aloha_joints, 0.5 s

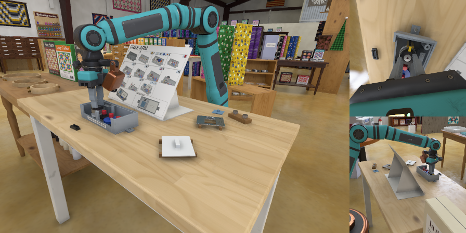R joints 16 18 87 0 75 -126, 804 -210 59, 0 0 -100, -94 -34 0, 27. Base. Camera 1200 398 277, -78 -52 -36, -56 82 4
[0.277, 0.320, 1.522, 0.004, 1.301, -2.197, 0.24, 0.000, 0.000, 0.000]

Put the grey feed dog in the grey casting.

[0.268, 0.338, 1.459, 0.006, 1.345, -1.928, 0.24, 0.000, 0.000, 0.000]
